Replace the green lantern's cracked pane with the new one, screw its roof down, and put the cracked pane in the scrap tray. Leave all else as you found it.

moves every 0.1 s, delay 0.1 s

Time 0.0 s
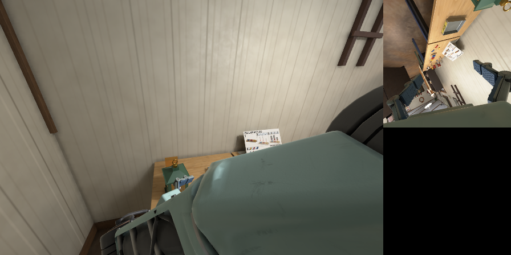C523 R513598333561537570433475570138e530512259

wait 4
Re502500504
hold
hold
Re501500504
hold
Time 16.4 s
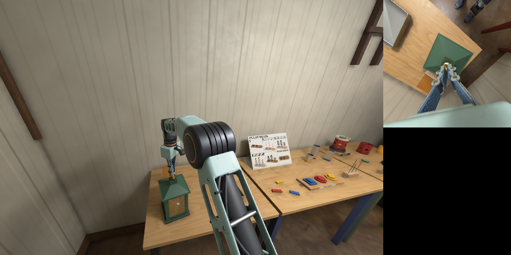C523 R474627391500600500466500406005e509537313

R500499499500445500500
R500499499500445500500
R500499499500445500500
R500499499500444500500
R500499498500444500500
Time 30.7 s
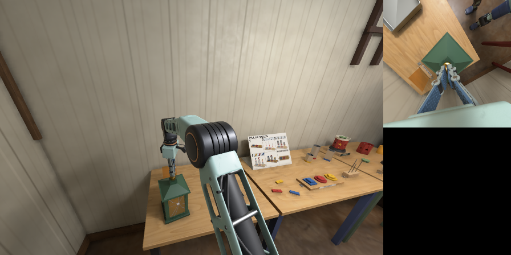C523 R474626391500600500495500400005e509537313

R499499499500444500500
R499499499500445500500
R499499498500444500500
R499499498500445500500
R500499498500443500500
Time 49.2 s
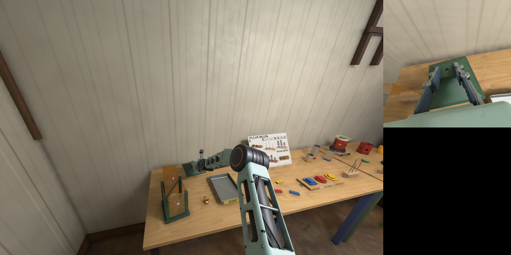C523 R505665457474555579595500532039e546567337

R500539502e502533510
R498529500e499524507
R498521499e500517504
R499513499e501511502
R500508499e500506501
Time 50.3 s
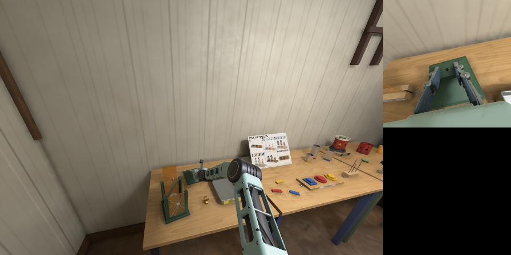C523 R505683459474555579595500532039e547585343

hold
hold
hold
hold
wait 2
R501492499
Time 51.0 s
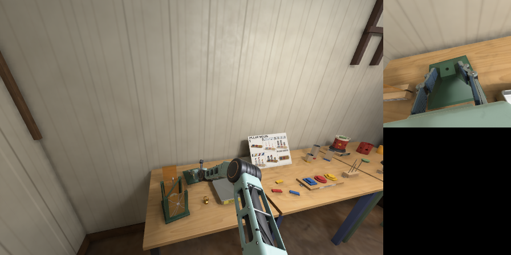C523 R505684459474556579595500532064e546585343

R501483496
R500470490500500499500
R498462482499499498460
R493458474498496493500
R489457466496492488500
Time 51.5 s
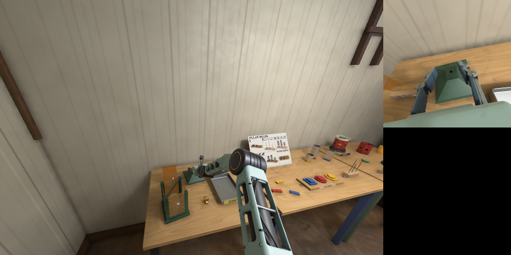C523 R505669453474557578594498533061e546572340

R487460464493488482500
R488462464491485478500
R487463463490482477500
R487465462490480477500
R488466462490479478500e488471472
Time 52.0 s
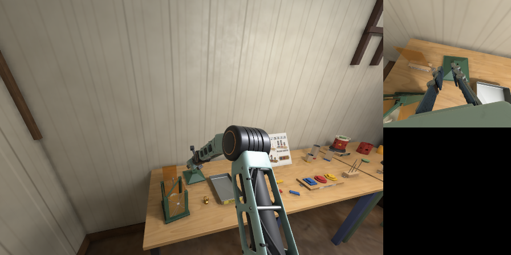C523 R499650435478573565580475555024e534544324

R487467461489478479500e492477475
R485467460488476480500e496482480
R486470460487476482500
R486471459487475484500
R486473457487475485500
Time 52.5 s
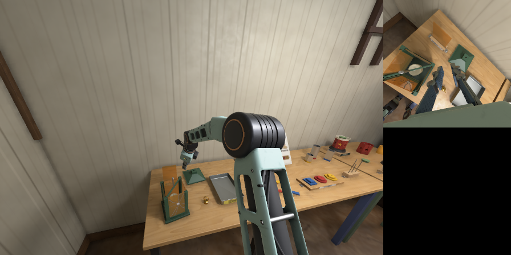C523 R491630411487592538532467589024e530531311

R485476456486474487500
R484482455486474488500
R484492454486475490500
R483504454486477492500
R487524464489481495500
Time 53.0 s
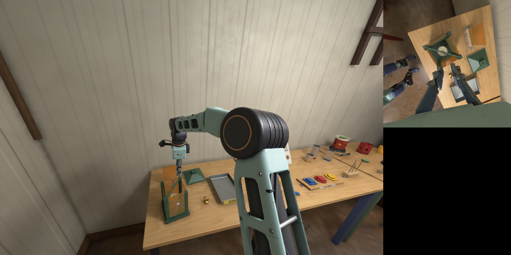C523 R483621387497599511482488598024e528528306

R491540474491486497500
R496542487495493498500
R498536495498497499500
R499522499499499500500
R500509500
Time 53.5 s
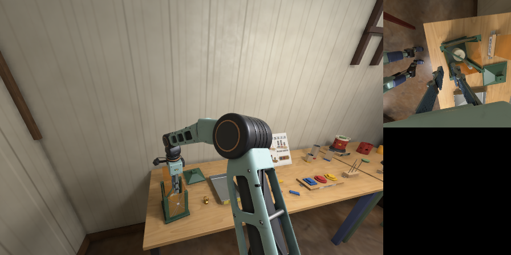C523 R479639377501600500465500594024e526532312

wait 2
R500500500
hold
R500501500
R500508500
R501516500
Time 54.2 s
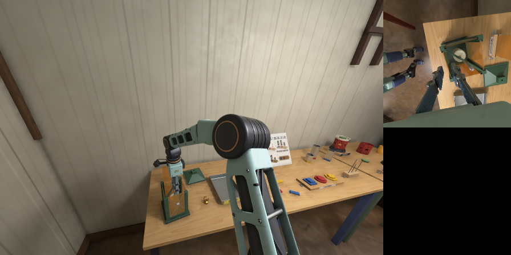C523 R479641377500600500464500593024e526533313

R501523500
R501527500
R501523500
R500516500
R500508500
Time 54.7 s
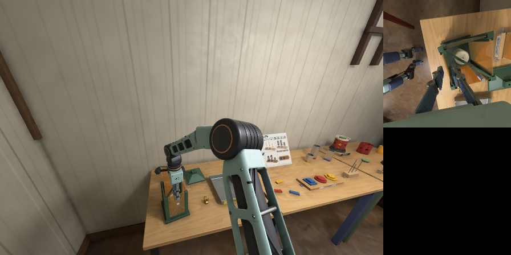C523 R480653377500600500464501593024e525537317

hold
hold
R500499500500499501476
hold
R500500500500500500500
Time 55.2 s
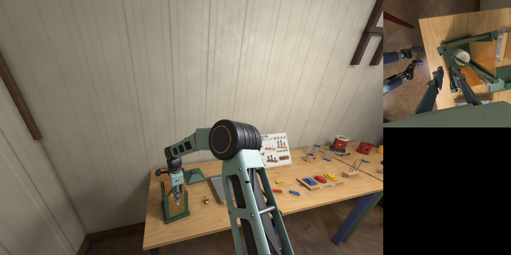C523 R480655377500600500464500593024e525538318

hold
hold
hold
hold
hold
R500494500
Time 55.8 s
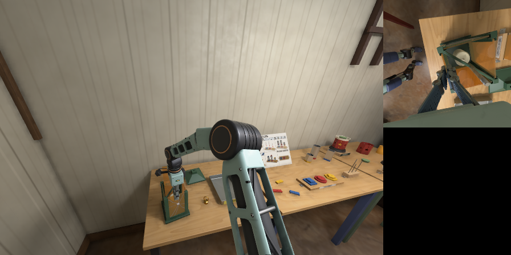C523 R480655377500600500464500593002e525538318

R500488500
R500480500
R500474500
R500466500
R500461499
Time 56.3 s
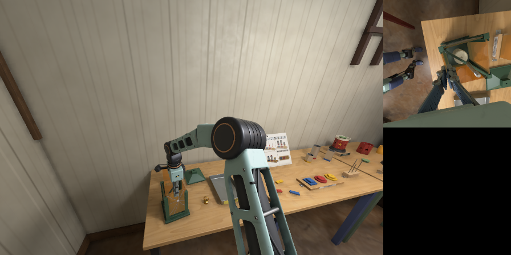C523 R480648377500600500464500593002e526535315

R500458499
R501457500
R501456500
R500455500
R501456500
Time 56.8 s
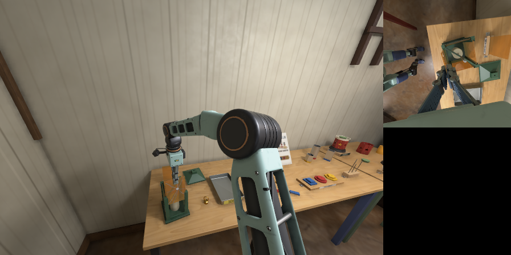C523 R480624377500600500464500593002e527529307

R504456503501500500500
R516463510502501500500
R529471517504501501500
R541486523507501502500
R547499527511502502500
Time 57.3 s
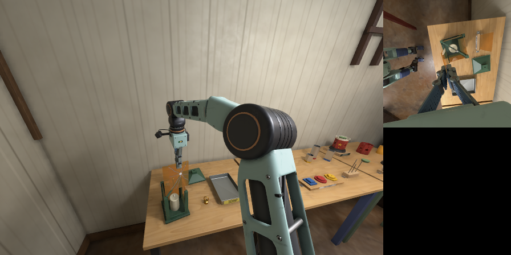C523 R487603381499600503465497593002e530525302

R549509528513502503500
R547513528514502503500
R547517527515503503500
R545520526515503504500
R545522526515502504500
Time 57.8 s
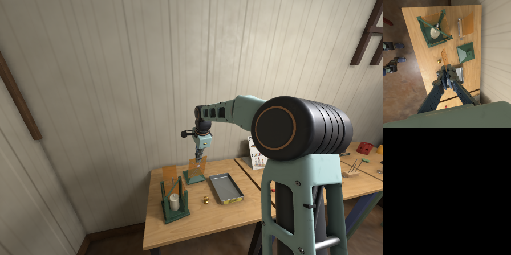C523 R512607396494596526469473591002e539521295

R544524526514502504500
R543526526514503504500
R543527525515503504500
R542528524515502505500
R540529523514502505500
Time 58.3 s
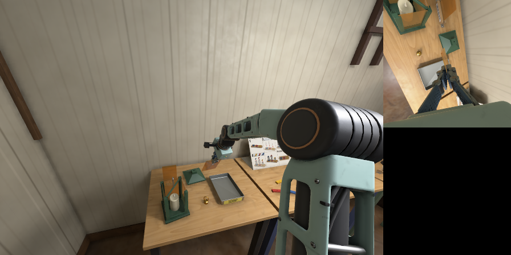C523 R536621410488585552476447582002e551523295

R540532524513502504500
R538535523512502504500
R536538521510501504500
R532539518508501503500
R520537512
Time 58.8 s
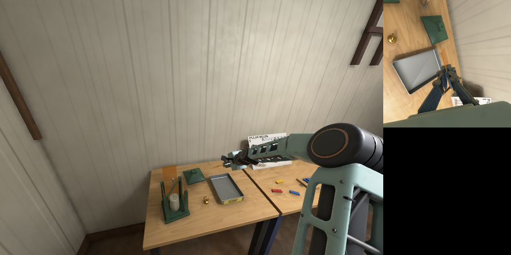C523 R556637421484571568483430569002e576539303

R508532506
R502520502501500500500
R500508501
R500502500
hold
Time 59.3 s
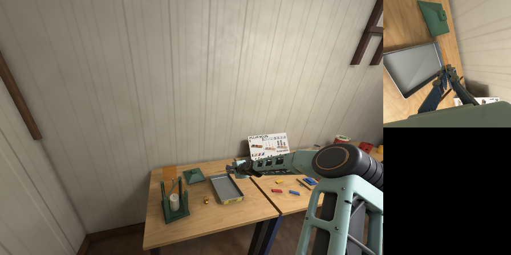C523 R564653426483567572485426565002e586551308

R499500500
hold
R499501500
R497507499
R496515497
R495525496501501500500
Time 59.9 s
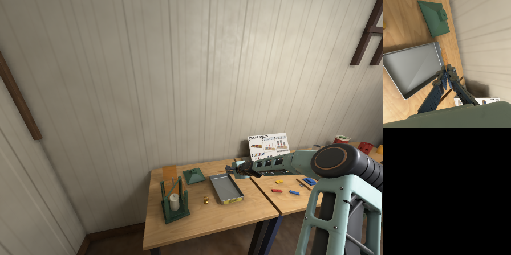C523 R563655426483567572485426565002e586551309

R495531497
R497528498
R500519499
R500511500
R499508500499500500527
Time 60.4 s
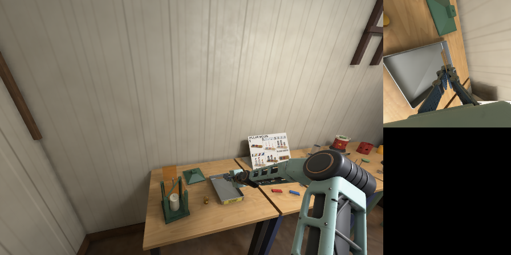C523 R561668424484566573485425565002e587559313

R500504500
hold
hold
hold
hold
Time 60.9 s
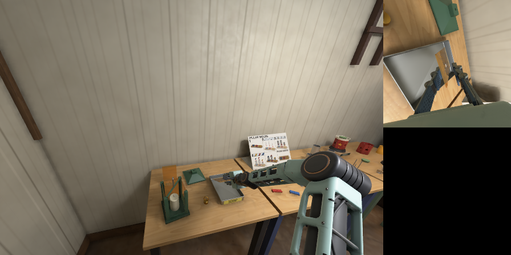C523 R561670424484567572485426565033e587560315

R500501499
R501506496498500500500
R502513492496500499500
R502519490493500498500
R502523489492500498500
R502524490492500498500
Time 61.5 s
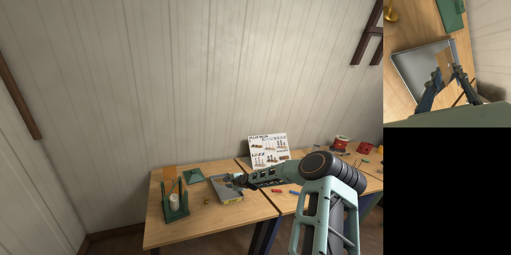C523 R562676421485572568484430570033e585560316

R502523492492500498500
R501519494493500499500
R500515496495501499500
R500511497496500499500
R500510497497500499500
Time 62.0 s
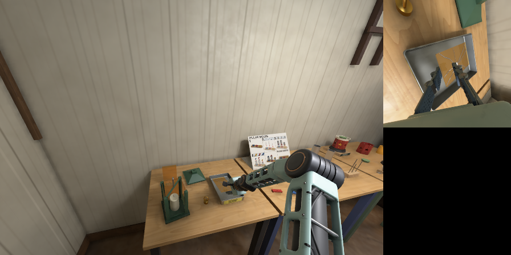C523 R563687417487580559483440578033e580562322

R502506494
R503501491
R503497489
R502495489
R502485489
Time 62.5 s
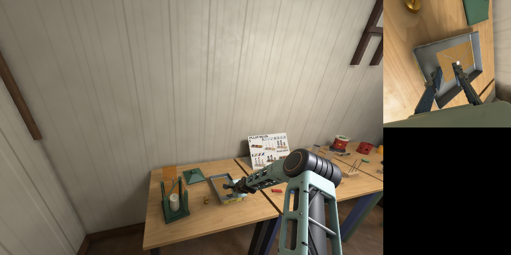C523 R564689414487582557483442580033e580562322

R503473489499500500500
R502464491
R500464495
R500470499
R499480500
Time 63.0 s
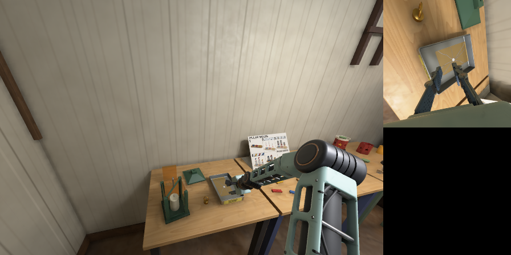C523 R565674409488582556483442580033e579550313

R500490501
hold
hold
hold
hold
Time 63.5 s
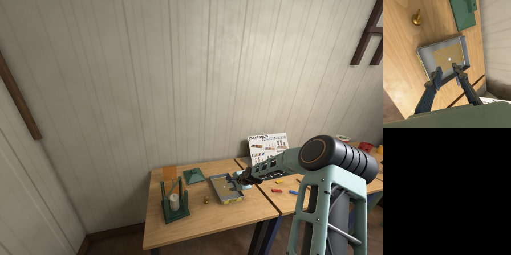C523 R565669409488582556483443580033e578547311

B508500500
B523500500
B538500500
B549500500
B555500500
